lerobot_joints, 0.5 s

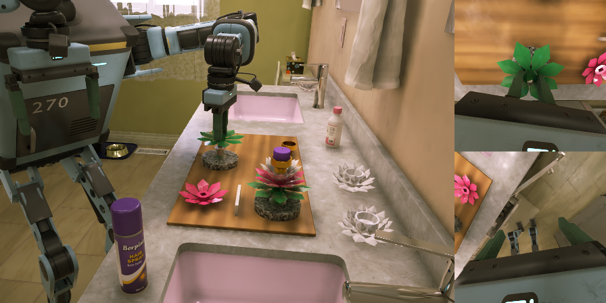R joints 148 39 -91 106 -68 98 -111, 470 -167 221, 0 0 -100, 0 -100 0, 110. L joints 139 49 -103 114 99 -85 87, 477 221 92, 0 0 -100, 40 -92 0, 27. Torso joints 310. Base. Camera 1077 -404 426, -62 67 -41, 73 68 2
{"right_j1.pos": 147.6, "right_j2.pos": 39.2, "right_j3.pos": -91.5, "right_j4.pos": 106.3, "right_j5.pos": -67.9, "right_j6.pos": 97.9, "right_j7.pos": -111.5, "right_grip.pos": 100, "left_j1.pos": 139.0, "left_j2.pos": 48.7, "left_j3.pos": -102.7, "left_j4.pos": 113.7, "left_j5.pos": 99.5, "left_j6.pos": -85.0, "left_j7.pos": 87.0, "left_grip.pos": 25, "t1.pos": 309.8, "forward.pos": 0.0, "left.pos": 0.0, "turn_left.pos": 0.0}

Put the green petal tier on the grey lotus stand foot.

{"right_j1.pos": 147.6, "right_j2.pos": 39.1, "right_j3.pos": -91.5, "right_j4.pos": 106.3, "right_j5.pos": -67.9, "right_j6.pos": 97.9, "right_j7.pos": -111.5, "right_grip.pos": 100, "left_j1.pos": 136.8, "left_j2.pos": 48.7, "left_j3.pos": -103.5, "left_j4.pos": 114.0, "left_j5.pos": 97.1, "left_j6.pos": -83.2, "left_j7.pos": 87.4, "left_grip.pos": 21, "t1.pos": 309.8, "forward.pos": -0.1, "left.pos": 0.1, "turn_left.pos": 0.0}
